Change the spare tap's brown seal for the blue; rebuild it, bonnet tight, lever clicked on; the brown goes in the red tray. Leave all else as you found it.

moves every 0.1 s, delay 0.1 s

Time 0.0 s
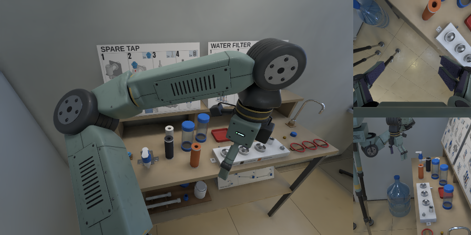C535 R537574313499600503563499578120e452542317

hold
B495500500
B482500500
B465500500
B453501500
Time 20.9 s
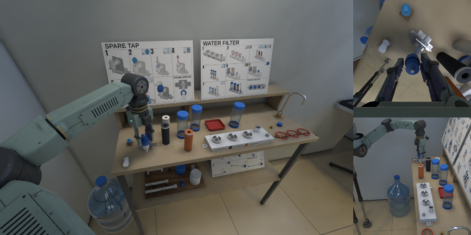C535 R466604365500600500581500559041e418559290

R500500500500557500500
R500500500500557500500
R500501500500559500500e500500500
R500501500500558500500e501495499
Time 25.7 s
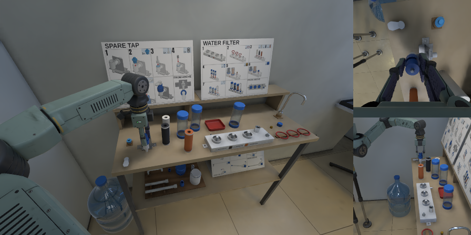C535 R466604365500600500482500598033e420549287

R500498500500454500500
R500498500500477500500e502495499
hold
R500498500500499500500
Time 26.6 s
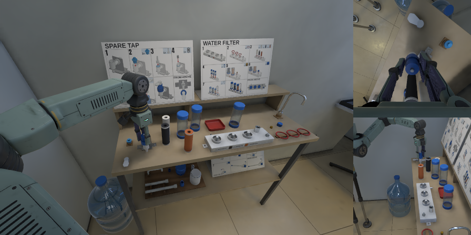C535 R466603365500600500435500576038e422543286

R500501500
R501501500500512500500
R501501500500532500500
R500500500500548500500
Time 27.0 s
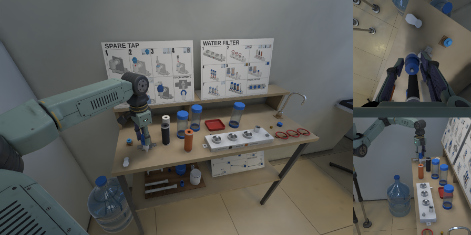C535 R466603365500600500444500583041e422544286

R500501500500554500500
R500500500500555500500
R500501500500555500500
R500500500500554500500e496518505
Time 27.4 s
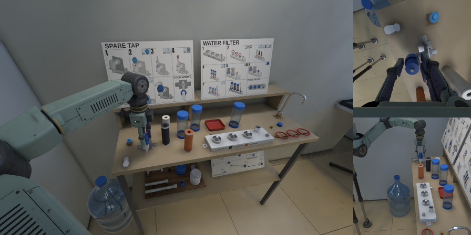C535 R466603365500600500516500599041e420550287

R500500500500555500500
R500500500500553500500
R500501500500554500500
R500501500500554500500
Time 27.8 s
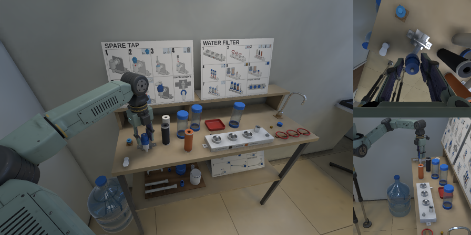C535 R466603365500600500581500559041e419556289

R500501500500555500500e500502501
R500500500500554500500e500497499
R500499500500554500500
R500500500500555500500e500502501
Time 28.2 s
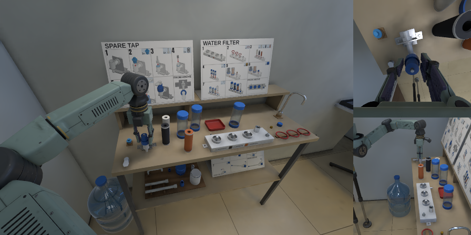C535 R466603365500600500599500486041e418559290

R500501500500555500500e500497498
R500500500500553500500
R500500500500554500500
R500501500500554500500e500497498
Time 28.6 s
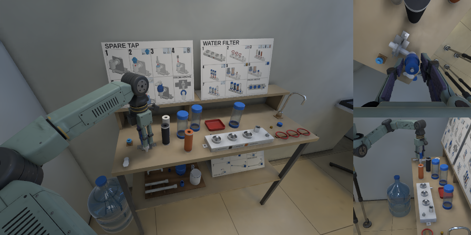C535 R465603365500600500560500420041e418559290

R500501500500554500500
R500499500500555500500
R500500500500555499500e500498499
R500500500500553500500
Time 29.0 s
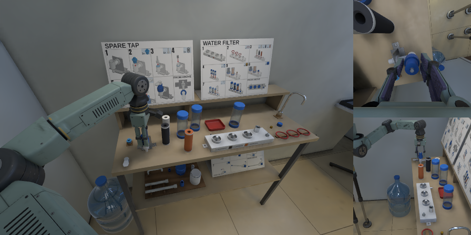C535 R466603365500600500487500401041e418560290

R500499499500554500500e499501499
R500501500500544500460
R500501501500526500500
R500500500500498500500
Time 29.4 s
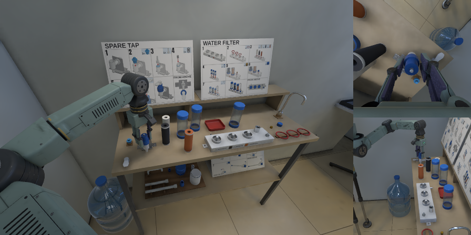C535 R466604365500600500427500432035e418560290

R500499499500469500500
R500499499500450500500
R500499499500442500500
R500499499500441500500
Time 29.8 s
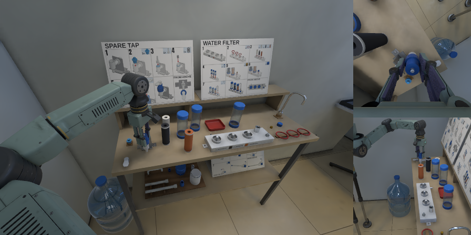C535 R466604365500600500465500406033e418558290

R500499499500442500500
R500499499500441500500
R500499499500441500500
R500498499500442500500e503488497
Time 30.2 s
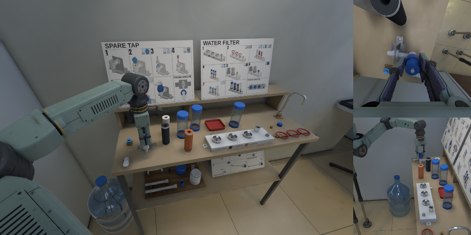C535 R466604365500600500553500415033e420550288

R500498499500441500500e501496499
R500498499500442500500
R500498500500442500500e500502501
R500498500500443500500
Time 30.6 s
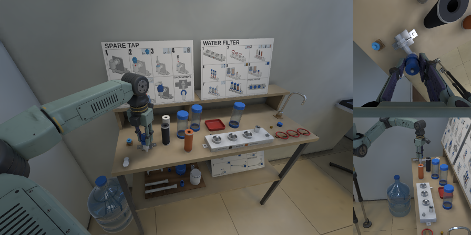C535 R466604365500600500596500471033e420549287

R500498500500442500500e500499499
R500498500500442500500e500500500
R500498500500443500500e500499500
R500498500500443500500e499502500
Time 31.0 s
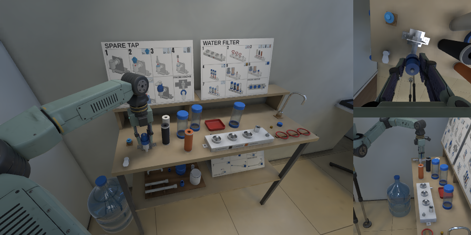C535 R466604365500600500580500559033e420549287

R500498500500444500500
R500497500500442500500e501498500
R500497500500443500500e500501500
R500497500500455500500
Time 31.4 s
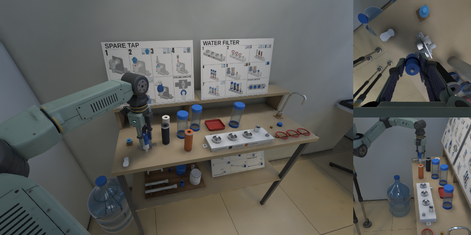C535 R466603365500600500522500598033e420548287

R500500500500478500500
hold
hold
hold
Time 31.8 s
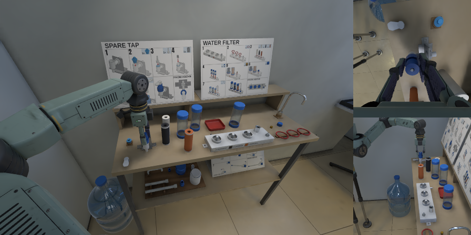C535 R466602365500600500492500600033e421548287

R500490500
R500478500
R500465500
R500458500e508485501
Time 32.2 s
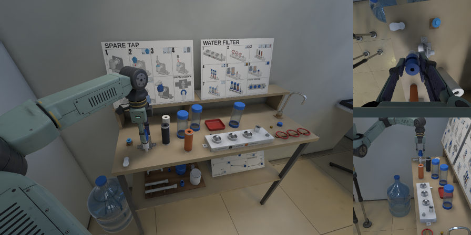C535 R466597365500600500492500600033e421546287

R499464500500501500500
R496476500499504500500
R488495501499510500500
R480510501500517500500
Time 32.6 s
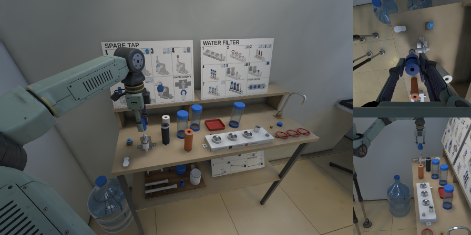C535 R464584365500600500496500600033e424541287

R474522502500525500500
R474526502500532501500
R475528502500536501500
R476528501501537500500
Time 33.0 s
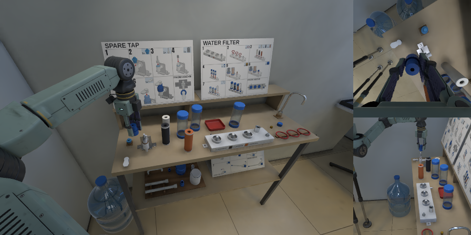C535 R454593366500600499535501594033e420548285

R478527501501536500500
R480528501500536500500
R481531502500537500500
R482533502500536500500
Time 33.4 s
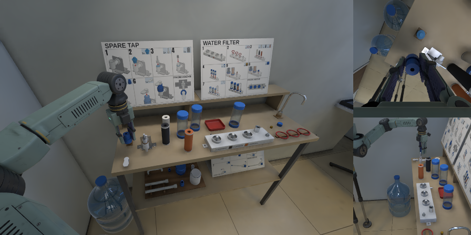C535 R445605367500600500577500564033e415558283

R485535501500531501500
R489535500500526501500
R494527500501516500500
R498516500501507500500
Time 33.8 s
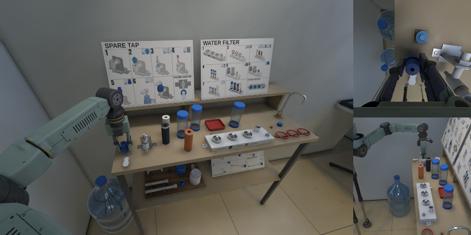C535 R440619367500600499596500527033e413567282

R500508500
R500503500500500500515
R500501500
hold
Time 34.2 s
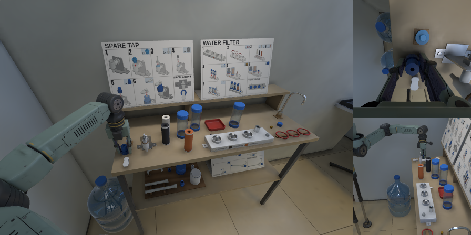C535 R439622367500600500597500524040e412570281

hold
hold
hold
R500488500
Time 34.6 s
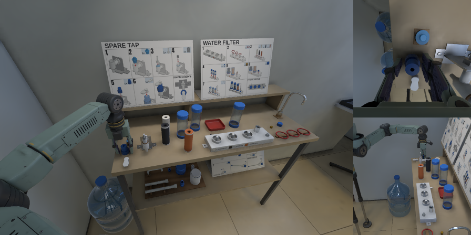C535 R439622367500600500597500524048e412570281

R500476500501500500478
R502462500505500501500e500485494
R504454500509500503500e499483490
R509450500512500504500e499480486
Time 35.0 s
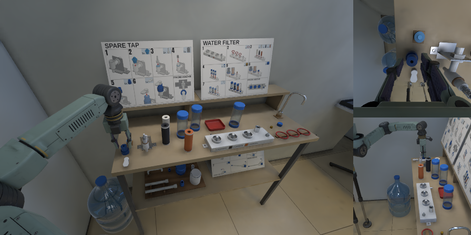C535 R440611367499600505597500524039e412566280

R515451499515500504500
R523457498516500504500
R530463498517500504500
R538473497516500504500
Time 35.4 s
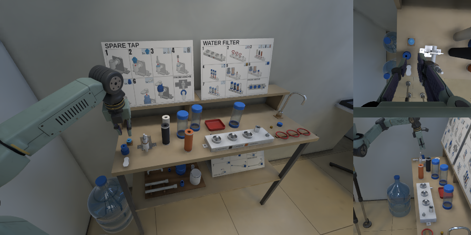C535 R447592367493596526597501524026e412558274

R541483496514500503500
R536495497511501502500
R527506498508501501500
R516516499506500501500
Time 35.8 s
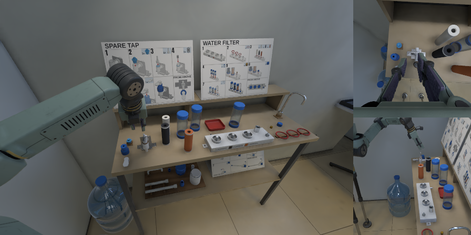C535 R462586365489589544597500524026e412553272

R508521499504500501500
R503521499
R501515500501500500500
R500509500
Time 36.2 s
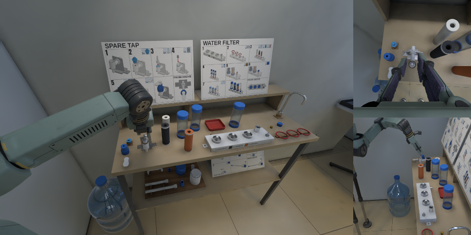C535 R466594365488587548597500524026e411556271

hold
hold
R500500500500500500474
hold
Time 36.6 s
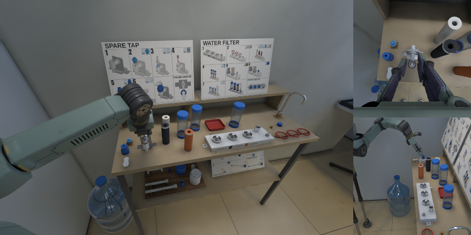C535 R466595365488587548597500524026e411557271

hold
hold
hold
hold
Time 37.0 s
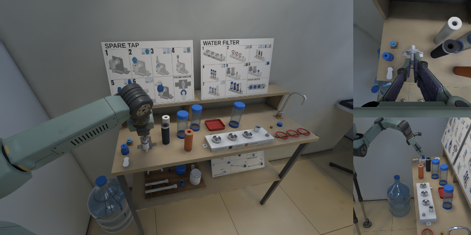C535 R466595365488587548597500524006e411557271

hold
hold
hold
hold
R500490500
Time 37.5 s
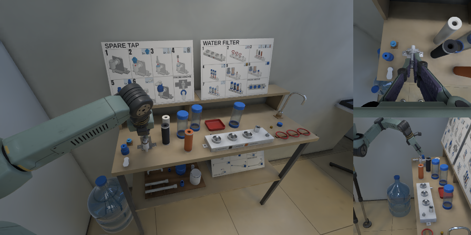C535 R466595365488587548597500524006e411557271

R501482500
R506483499
R514494498
R525508498
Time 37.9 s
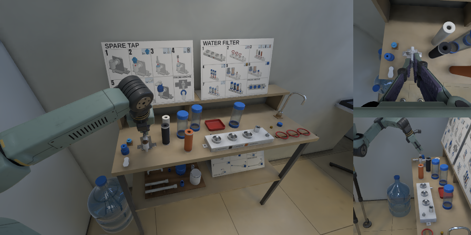C535 R467590365488587548597500525006e412555272

R533521497
R535534496e506507524
R530542496
R520542497
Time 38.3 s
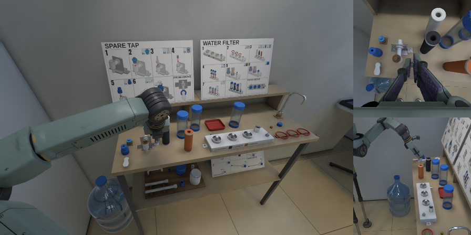C535 R480600363487587548597501525006e415554279

R510537499
R504526499
R501516499
R500507500
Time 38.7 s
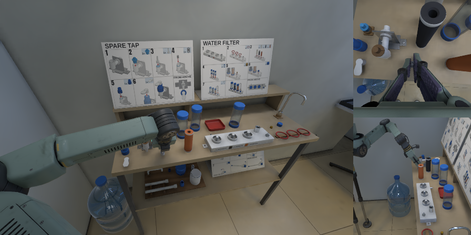C535 R484613363488587549597500525006e415560284

R499503500500501500520
hold
R500501500500500500500
hold
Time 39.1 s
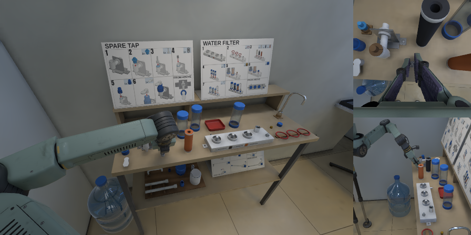C535 R484615363488587549597500524013e415561284

hold
hold
hold
hold
R499487500497500499500
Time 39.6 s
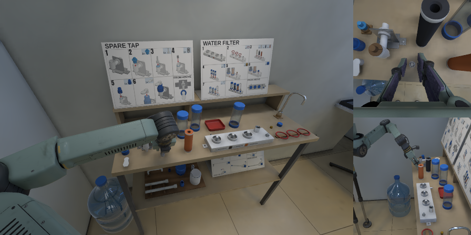C535 R484615363488587549597500524026e415561285

R497475500494500498500
R491468502488500497500
R485470503484500496500
R479476505481500495500
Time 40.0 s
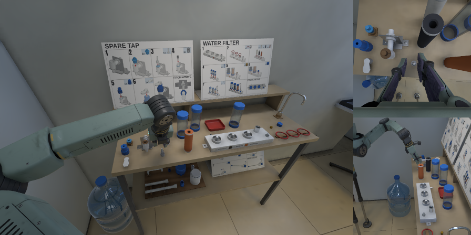C535 R481605363490592538597500524026e416557284

R476483505481500495500
R473489506481500495500
R472494506483500496500
R476503506486500497500
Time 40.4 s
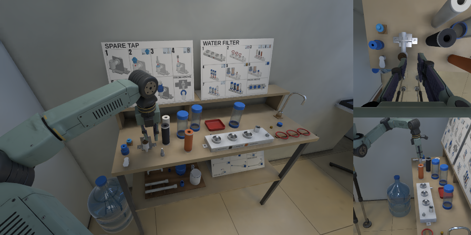C535 R471598365498599512597499524026e418555287

R483511504491500498500
R492515502495500500500
R497514500
R500509500
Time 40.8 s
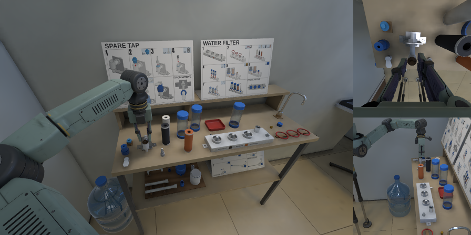C535 R465603367500600500597500524026e419557291

hold
hold
R500500500500500500474
hold
hold
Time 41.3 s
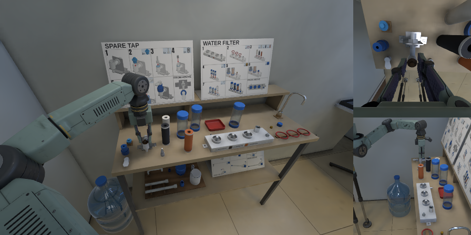C535 R465604367500600500597500524026e419558291

hold
hold
hold
hold
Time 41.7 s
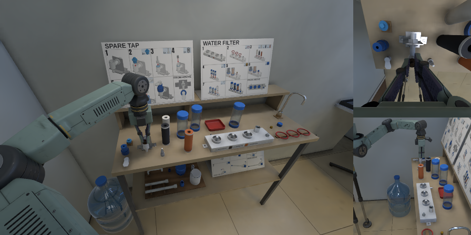C535 R465604367500600500597500524010e419558291

hold
hold
hold
R500489500
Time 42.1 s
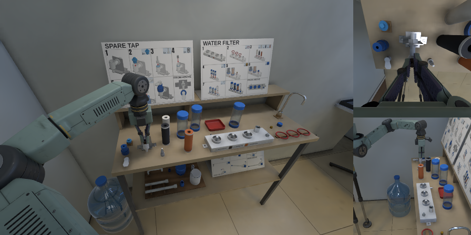C535 R465604367500600500597500524007e419558291

R500478500
R502466501501500500500
R505461503
R516459509503500500500
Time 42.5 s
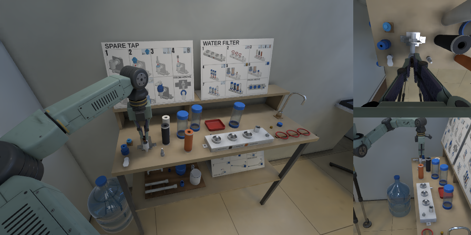C535 R466594367500600501597500524007e421552291

R528465515504500500500e518484517
R539474520506501501500e523486524
R545481524507501501500e526488526
R548486526508501501500
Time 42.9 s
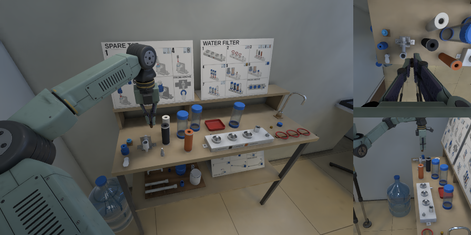C535 R476581372500600506597499523007e428547297

R548489526508501501500
R551491527509501501500
R551494527510501501500
R551496527511501501500e530497523
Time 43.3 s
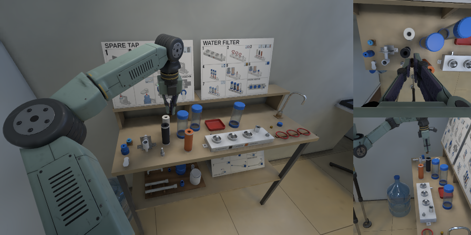C535 R499576384498598518598498522007e444541310

R550497527511501501500e530508527
R550499527510501501500e533510527
R550501528510501501500
R550504528510501501500
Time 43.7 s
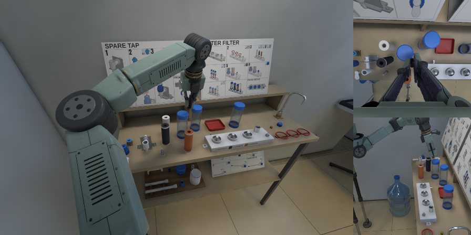C535 R520575395497595531598497520007e458543321

R551507527510501501500e539513523
R550512527510501501500e538518522
R547518526509501501500e537516518
R542526523508501501500
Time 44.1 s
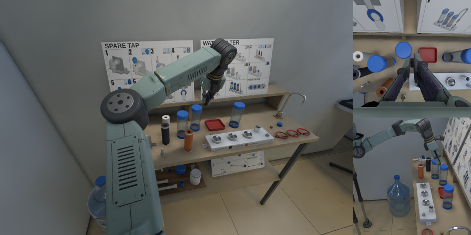C535 R538577405496591542598496519007e471547328

R537536520508501501500
R526545514507501500500
R515548509505501500500
R505541504
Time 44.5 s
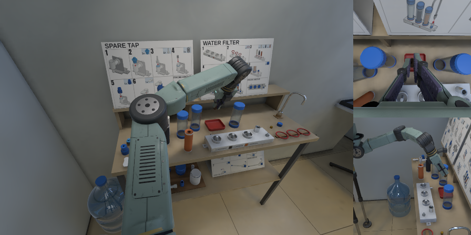C535 R554593413495586551598496517007e482556333

R502530501
R500515500
R499507499
R499502500
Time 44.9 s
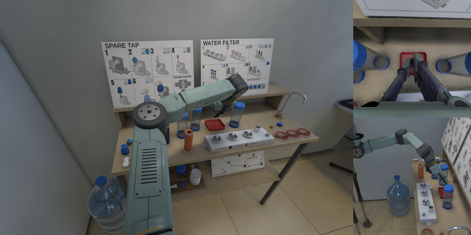C535 R555603414495585553598495517007e481560334

hold
hold
hold
hold
R502510501
